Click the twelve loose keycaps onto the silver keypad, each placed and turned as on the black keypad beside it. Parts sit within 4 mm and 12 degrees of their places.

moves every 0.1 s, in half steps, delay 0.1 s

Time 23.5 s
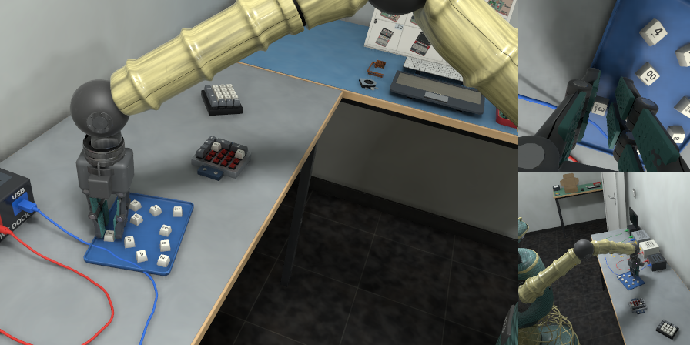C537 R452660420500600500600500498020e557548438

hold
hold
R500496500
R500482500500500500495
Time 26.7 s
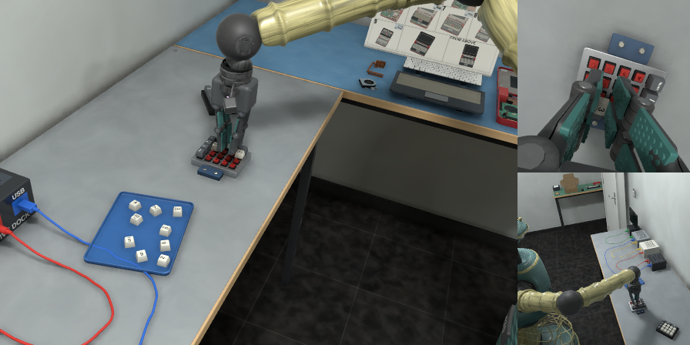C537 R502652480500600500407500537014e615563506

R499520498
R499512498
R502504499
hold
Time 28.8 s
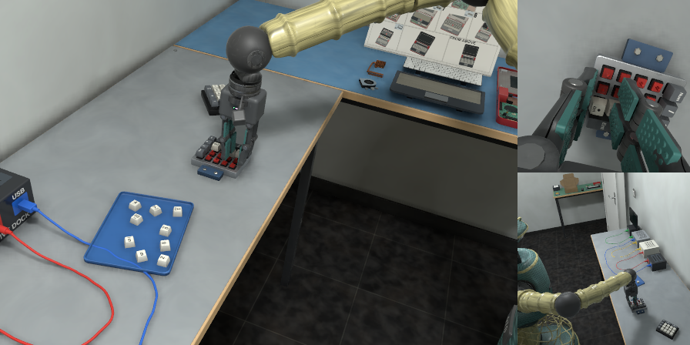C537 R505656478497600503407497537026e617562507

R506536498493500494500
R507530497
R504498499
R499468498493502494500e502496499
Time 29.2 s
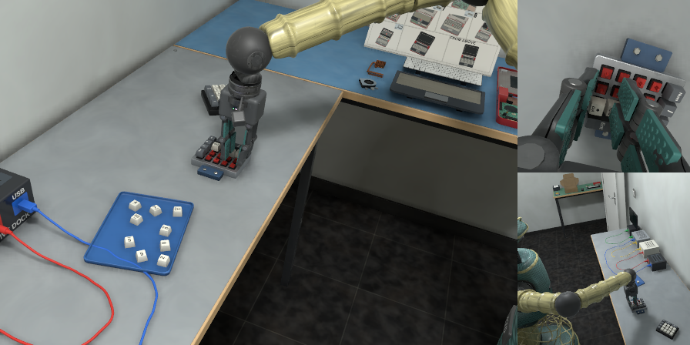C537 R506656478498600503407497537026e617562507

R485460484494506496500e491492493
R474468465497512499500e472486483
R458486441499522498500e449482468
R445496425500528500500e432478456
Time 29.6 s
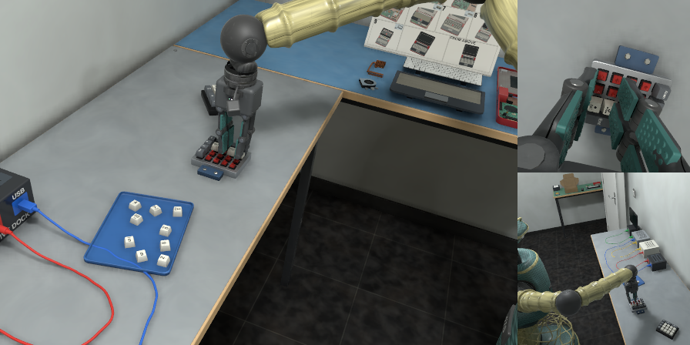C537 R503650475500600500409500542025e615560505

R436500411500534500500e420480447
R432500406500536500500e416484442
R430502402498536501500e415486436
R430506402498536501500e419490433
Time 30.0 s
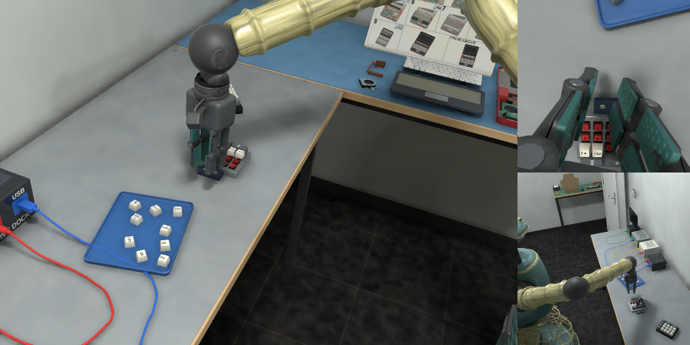C537 R488650454500600500424500565025e593555491

R431506404500536500500e419494428
R431508404500536500500e420496426
R431510404501536502500e423500422
R432512406501536502500e427504421
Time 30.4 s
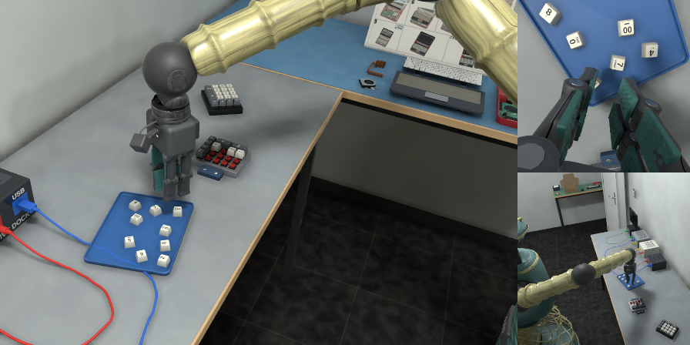C537 R474651436501600500442501581025e579555478

R439514414501532502500e435508426
R447514428501528502500e446510437
R464514450498520501500
R476512466498512501500
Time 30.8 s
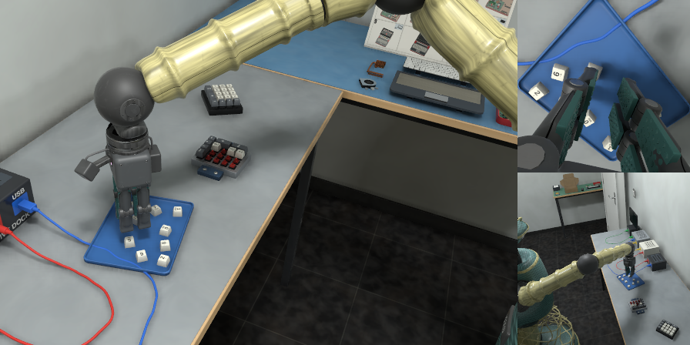C537 R461654417501600501464500593025e564556462

R488508485499506503500
hold
R503500501500500500500
hold
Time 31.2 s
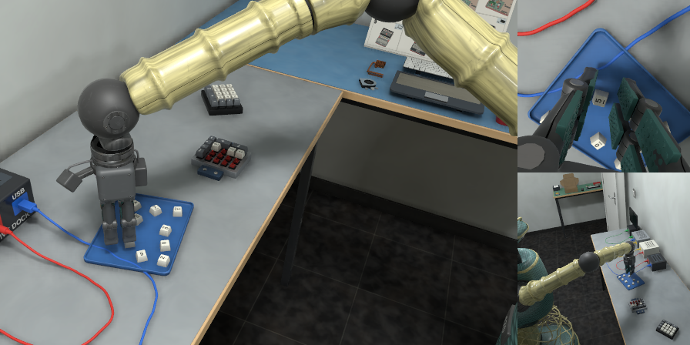C537 R457656413500600500470500595025e561558458

hold
R499512498500498500495
R500522500500496500500
R500524500
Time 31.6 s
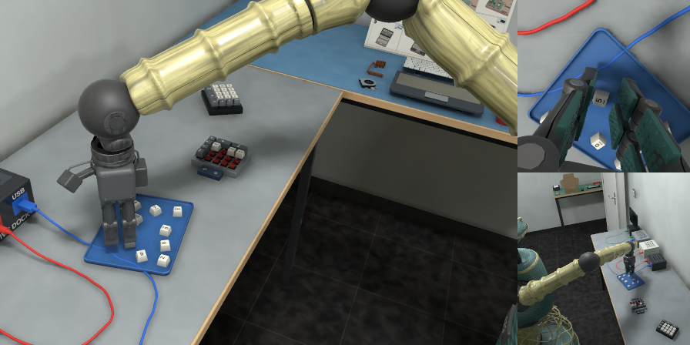C537 R457656413500600500469500595021e561558458

R499516498
hold
hold
hold
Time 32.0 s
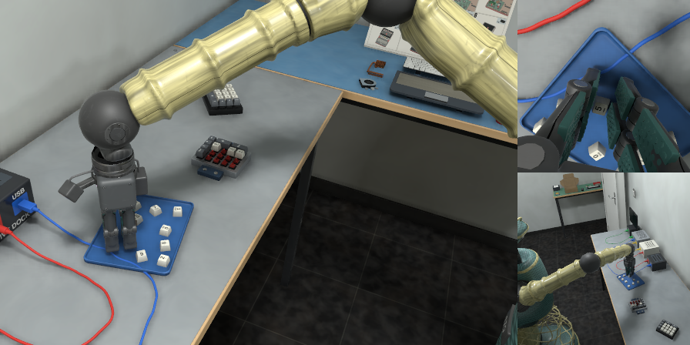C537 R457660412500600500468500595020e560560458

R500500500500500500490
hold
hold
hold
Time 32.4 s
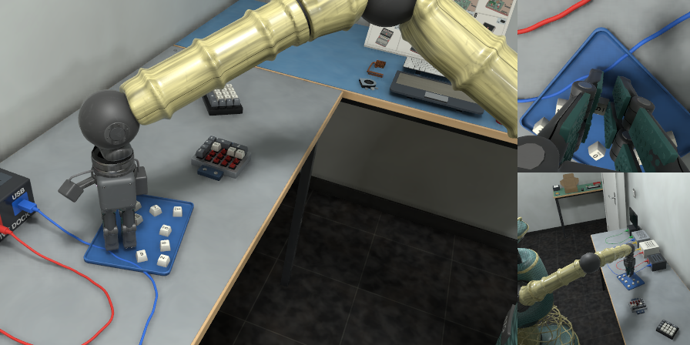C537 R457660412500600500468500595014e560560458

R500490500
R500474500500500500496
R505466509501508502505
R515470522500522500500e522478513
R525478542500538500500e531476525
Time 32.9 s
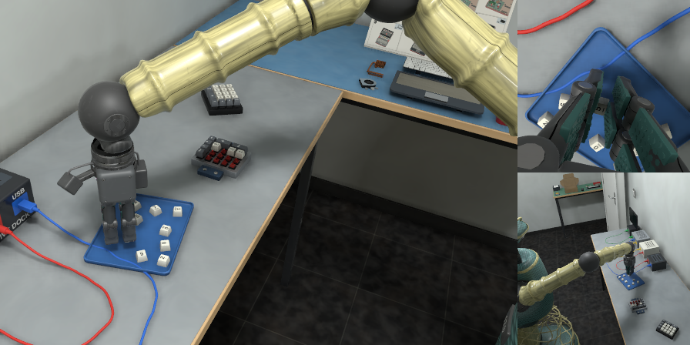C537 R458656413500600500470500595014e561557458

R533480564500556500500e541466529
R543480578499568498500e550458530
R550482586499578498500e556456528
R551486588500582500500e557456525
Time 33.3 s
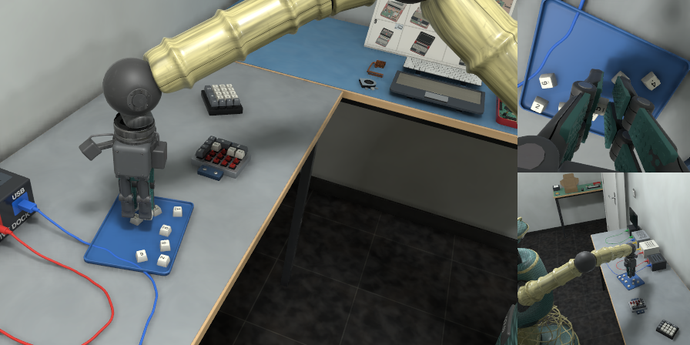C537 R466651428500600500517500599014e573547465

R551488590502582499500e554458522
R550490590501582497500
R549494588499580498500
R550498590500582500500e547466512
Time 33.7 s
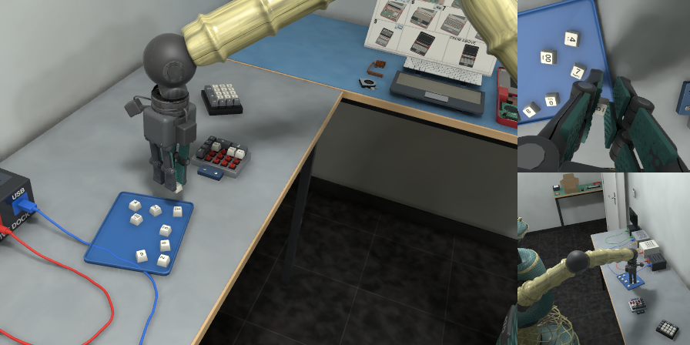C537 R477649448500600500571500570014e585538470

R551498590502582499500e545468511
R551500590501582497500
R550502590499582498500
R547506583500576500500e530478501
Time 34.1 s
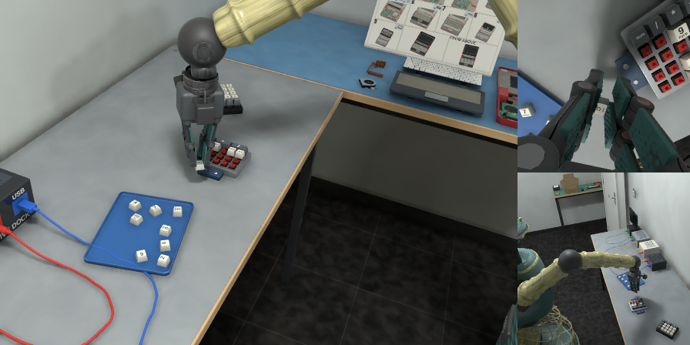C537 R487649465500600500597500523014e592533471

R541506574502568499500e524482501
R533508558502554499500
R521510539502536499500
R512510521502520499500
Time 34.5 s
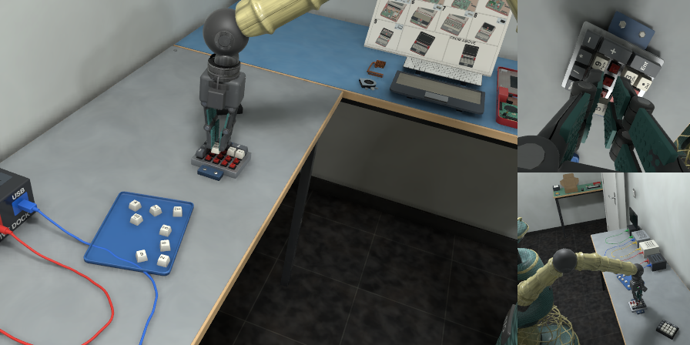C537 R497651483500600500595500469014e598529472

R505504509500508500500
R501500502500502500500
R500498500
hold
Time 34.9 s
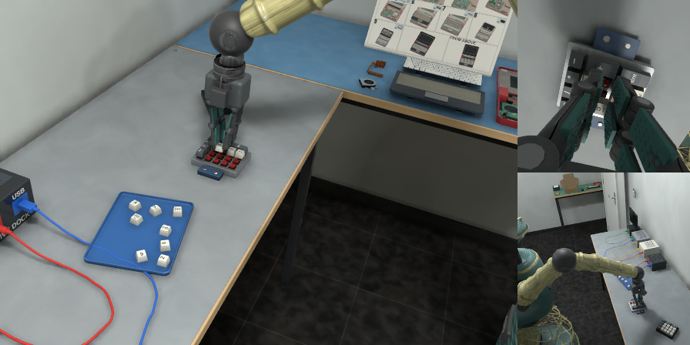C537 R498651485500600500593500463014e598529471

hold
R502508499
R502516499
R500518500
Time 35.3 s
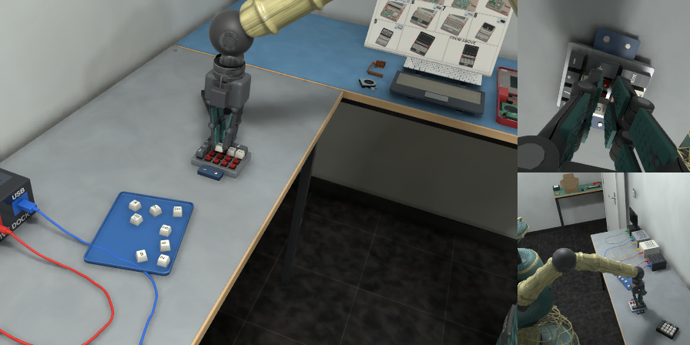C537 R498653485500600500593500463014e598529472

R500514500
hold
hold
hold
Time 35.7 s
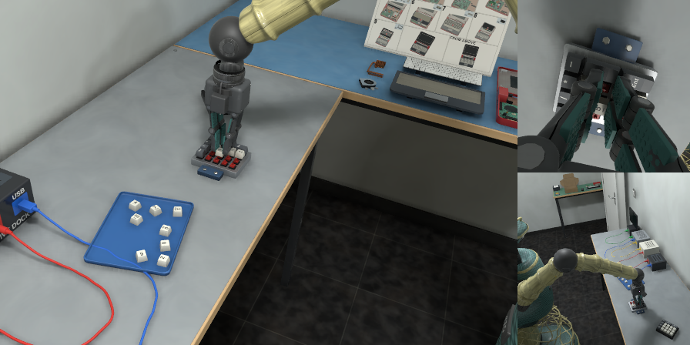C537 R498655485500600500593500463014e597530472

R499502498500502500510
R499502498500502500506
hold
hold
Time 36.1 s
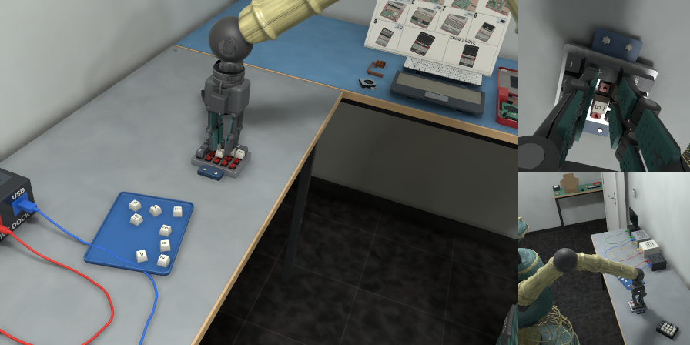C537 R498655485500600500593500463021e597530471

R499498498
R499494498
R501488485
R502488467e503490490
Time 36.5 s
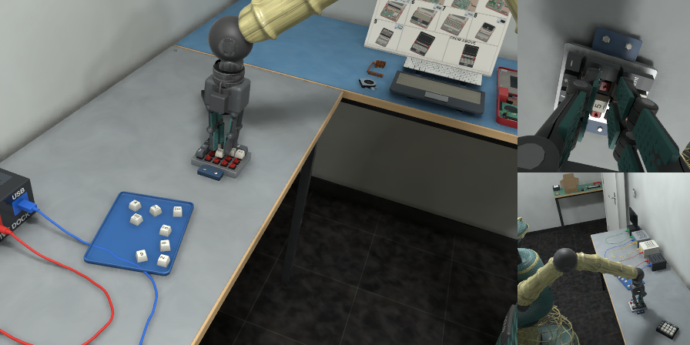C537 R498654484500600500593500463020e597529471

R501494457
R501500463
R500506477
R500514489
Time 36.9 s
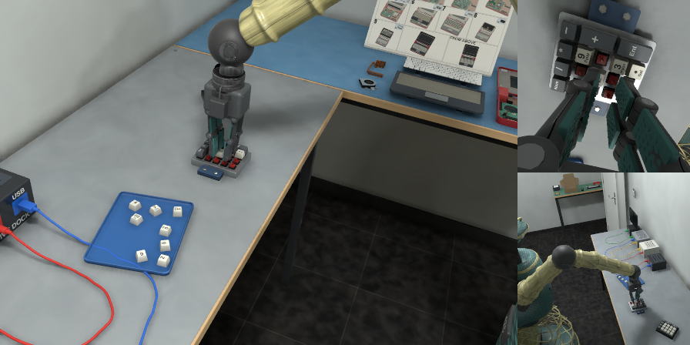C537 R498653476500600500593500463020e597527468

R501526497
R503538497
R507538495
R507538495
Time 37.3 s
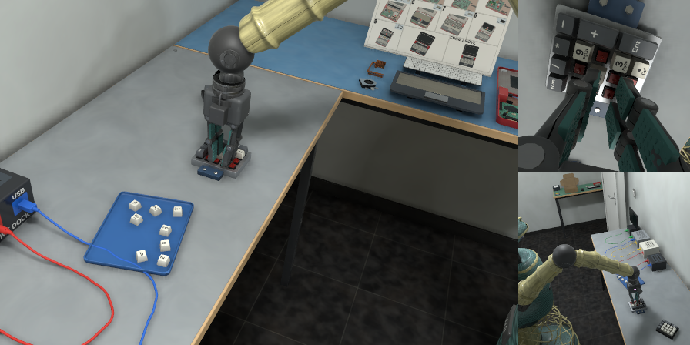C537 R498656476498600502593503463020e595527466

hold
hold
hold
R506500498e509512522
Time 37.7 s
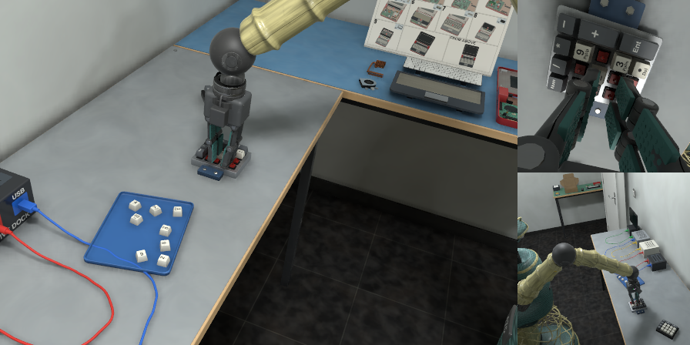C537 R498656476497600503593504463020e594526465

R499468498492498495500e521502520
R483458489494484496500e510504515
R468468472497468499500
R445490452497450499500
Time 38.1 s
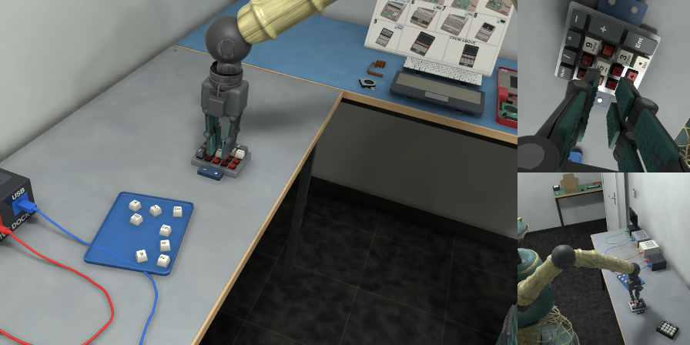C537 R496650474500600501596501471020e597527467

R427498442499434498500
R416504432500422500500e442550501
R410506423501416502500e438558500
R410510423498414501500e433562493
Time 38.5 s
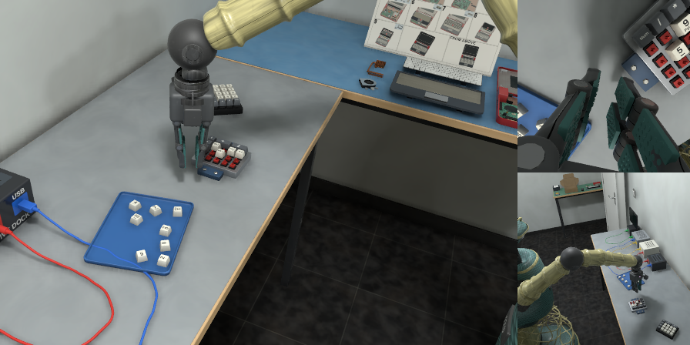C537 R480650460500600500597500522020e587534467

R412514427498416501500e430564486
R418516431501422502500e435560482
R431516443501434502500
R451518457499452503500
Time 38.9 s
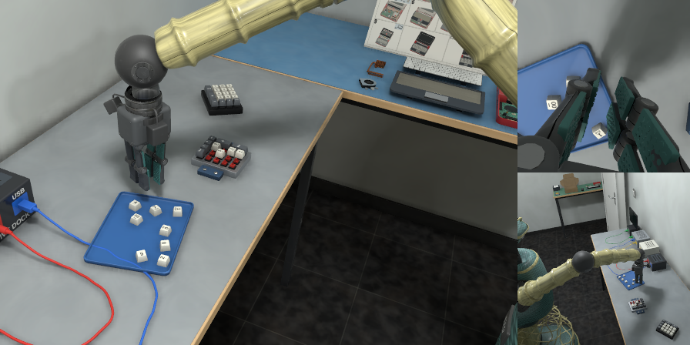C537 R461653445501600500567499574020e572548465

R468518472499470503500
R485510489501484502500
hold
hold
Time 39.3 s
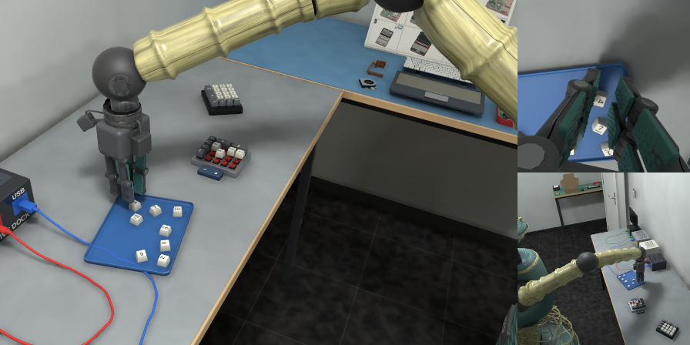C537 R455656441500600500551500586020e565555462

hold
R499500498
hold
R499500498
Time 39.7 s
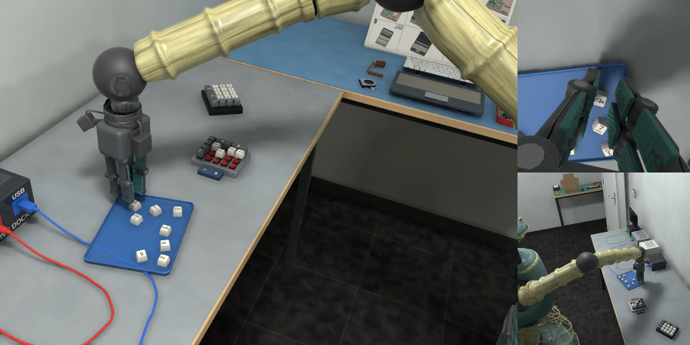C537 R455656440500600500551500586020e565554461

R499500498
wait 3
R502512499500502500500
R502522499
R502524499
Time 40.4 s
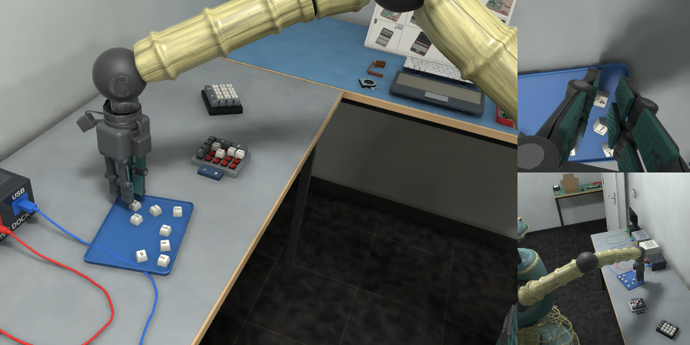C537 R455657440500600500552500585020e565555461

R500516500
hold
R500500500
hold
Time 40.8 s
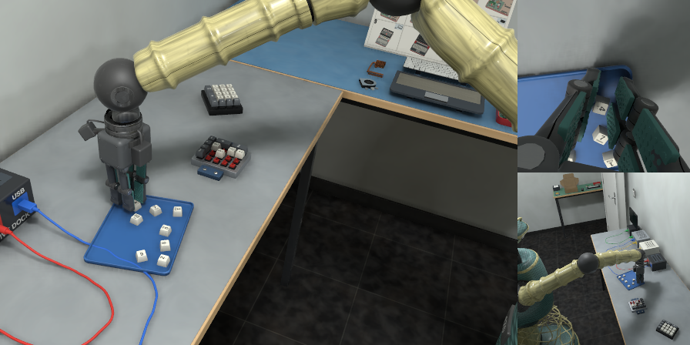C537 R455660440500600500552500585020e564556461

hold
hold
hold
R503500501
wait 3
R500498500500500500490
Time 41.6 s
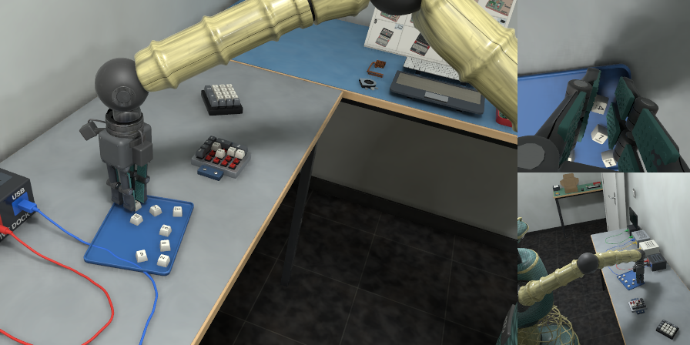C537 R456660440500600500552500585020e564556462

hold
hold
R499500498
R499492498e502502506
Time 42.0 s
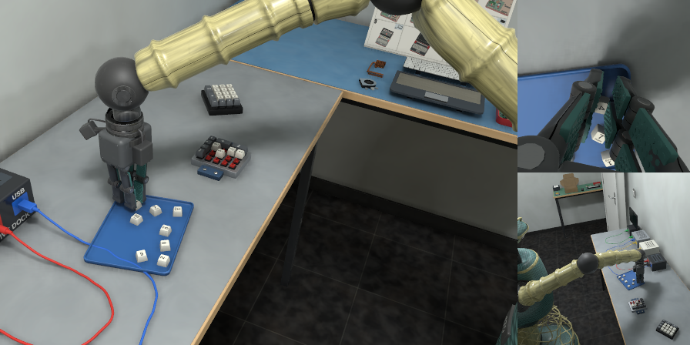C537 R456660440500600500552500585014e564556462

R500474500500500500496
R507464506500492500505
R518468513500478500500
R532476526500460500500
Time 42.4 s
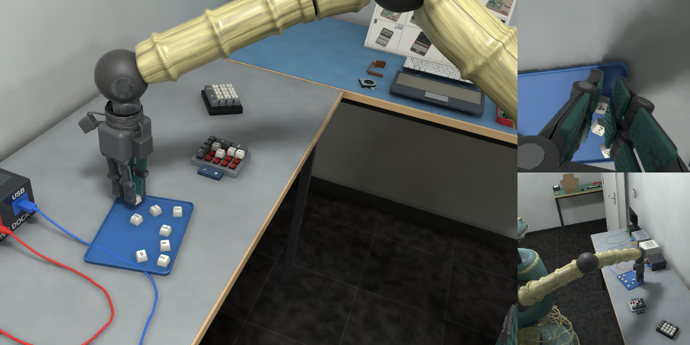C537 R456656441500600500550500587014e566554463

R545478540500442500500e547496557
R555476549500426500500e559502570
R564480555499418498500e565506574
R565488557499414498500e567510573
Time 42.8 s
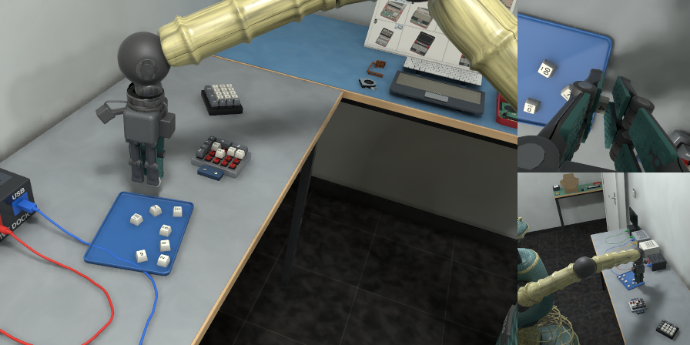C537 R467650450499600500503500600014e580553478

R566494556500412500500e568514572
R566496556500414500500e567518569
R566500556500414500500e567522564
R561504552499418498500e563526557
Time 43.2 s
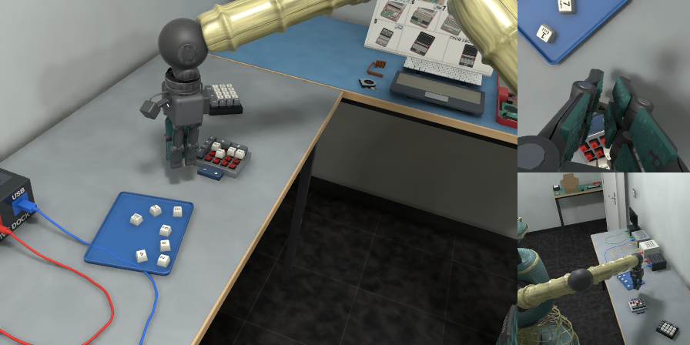C537 R482648463499600500441500581014e595557493

R552508546501428497500e555524548
R542510537502444499500e542520537
R529510525500460500500e532516526
R516508513500476500500e516512515
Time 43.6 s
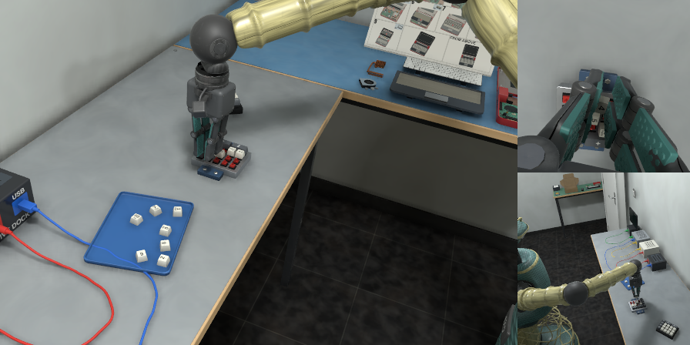C537 R492650471500600500411500546014e604560500

R506506504
hold
hold
hold
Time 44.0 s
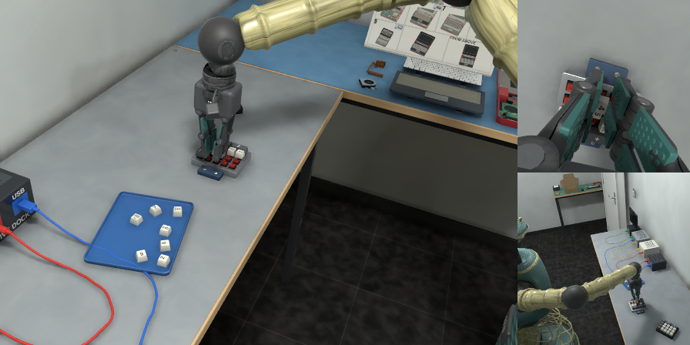C537 R494652473500600500407500537014e606562502

R500508500
R500516500
R499520498
R499516498
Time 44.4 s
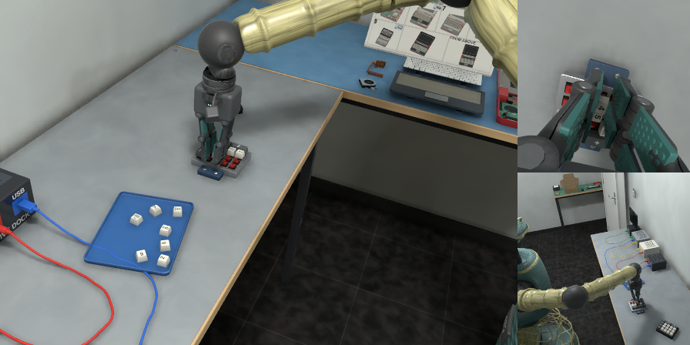C537 R494654473500600500407500537014e606563502

hold
hold
R502500499
hold
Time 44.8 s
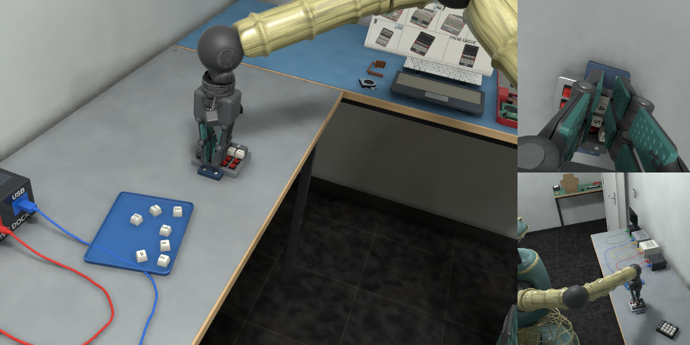C537 R494655473500600500407500537014e605563502

R500500500500500500510
R499498498500500500506
hold
hold
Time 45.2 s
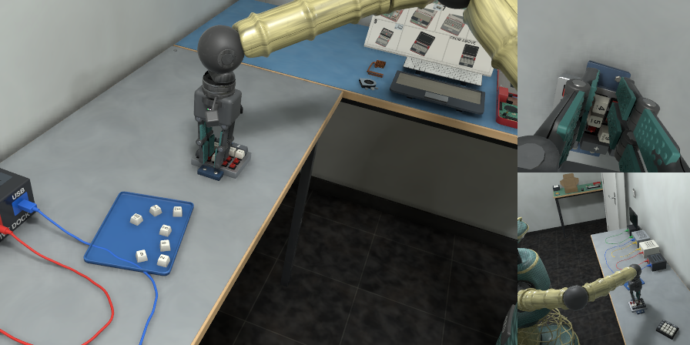C537 R494655473500600500407500537020e605563502

hold
R502494499
R506488498
R514488492
R519494488
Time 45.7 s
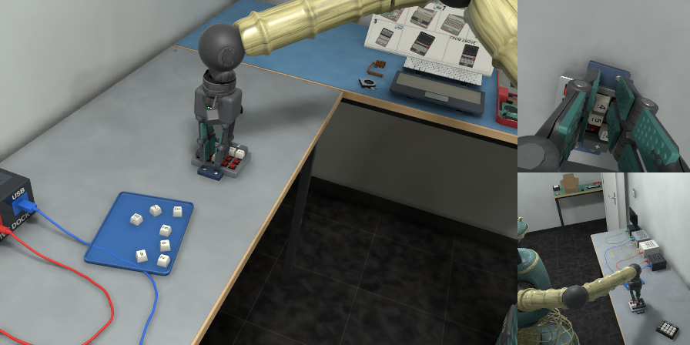C537 R494654473500600500407500537020e606562502

R514506491
R505518496
R501530497e493518505
R503536497
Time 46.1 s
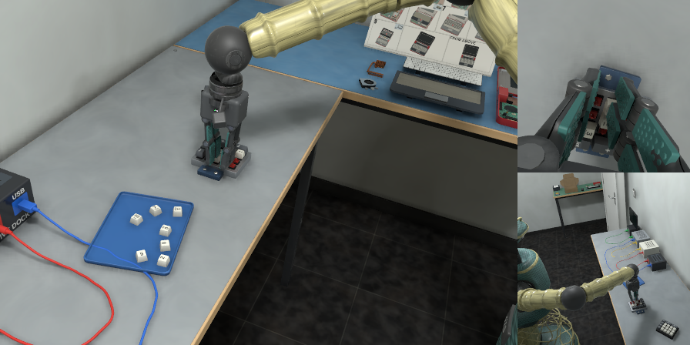C537 R497655471500600500407500537020e608562503

R505538496
R505536496
hold
hold
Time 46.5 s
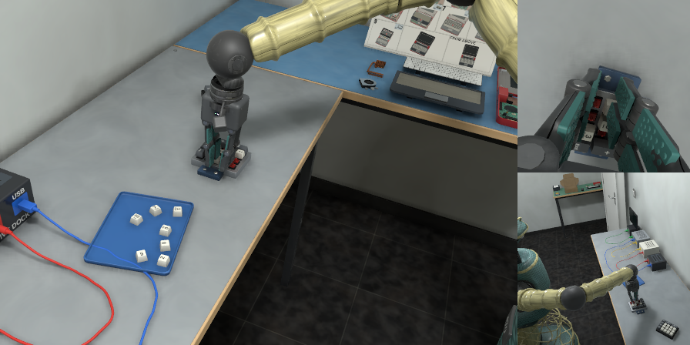C537 R497656471498600503407497537020e608562503

R502500499
R499468496493500494500e504494499
R492458479e495490493
R487468456497498499500e482488486
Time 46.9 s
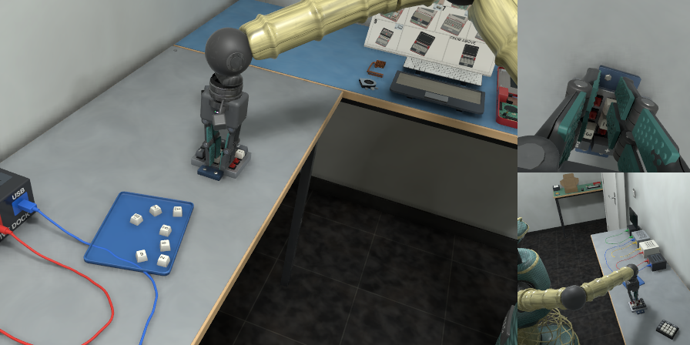C537 R497654471499600501407499537020e608561503

R478488427499496498500e462486474
R472496404499494498500e447486462
R467498386500494500500e440486455
R466500378500494500500e433488449
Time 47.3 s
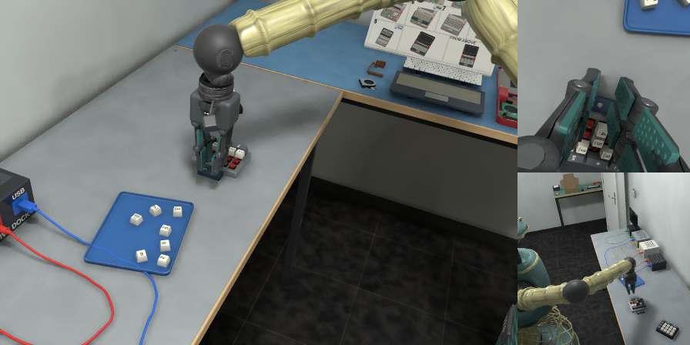C537 R492650453500600500406500534020e597557494

R465504376500492500500e431490443
R465508376498492501500e430494441
R465512376498494501500e429498437
R465512381498494501500e430502435
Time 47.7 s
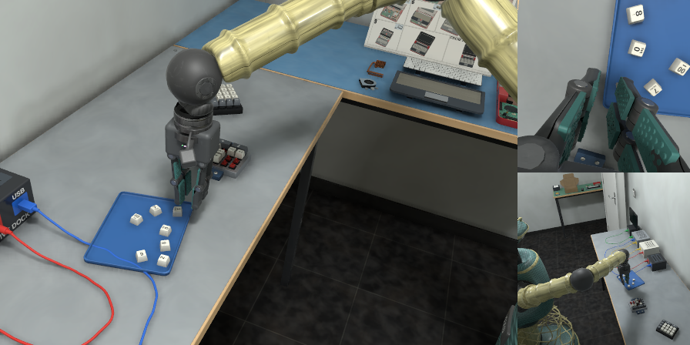C537 R484651427500600500404500529020e581556481

R469514390500494500500e438506438
R475514407501494502500e448508447
R481514434
R488514457498498501500
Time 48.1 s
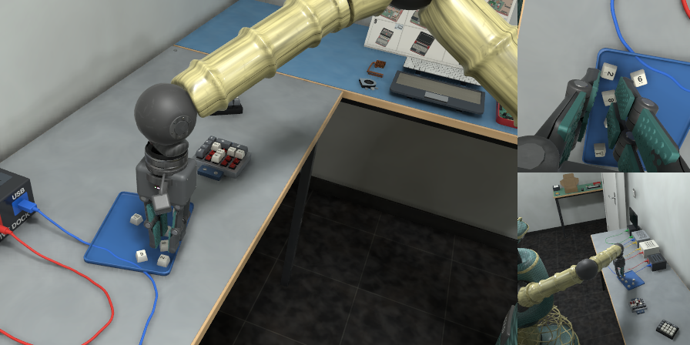C537 R477654404500600501403500525020e569557469

R494510479
hold
hold
hold
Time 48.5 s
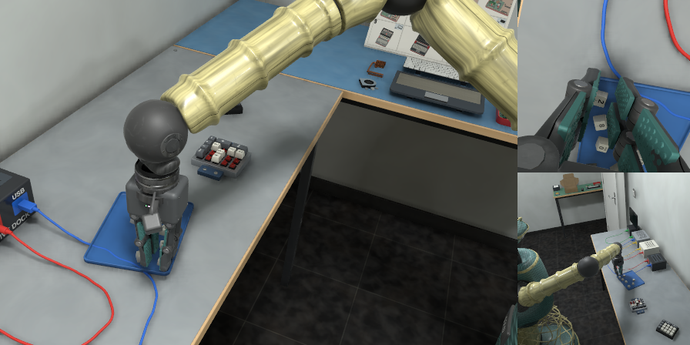C537 R476656400500600500403500524020e567558467

R501512502
R501524502
R503524501
R500514500
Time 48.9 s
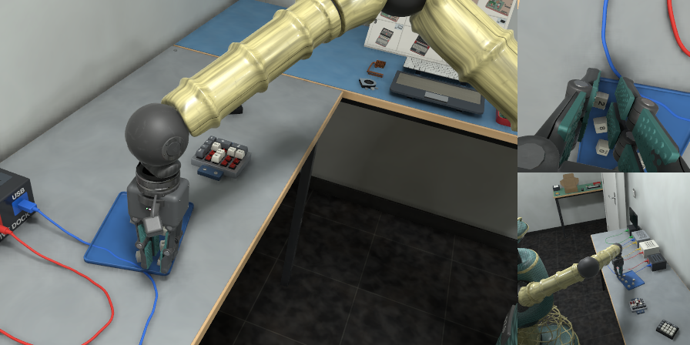C537 R476658401500600500403500524020e567559467

R500506500
hold
hold
hold
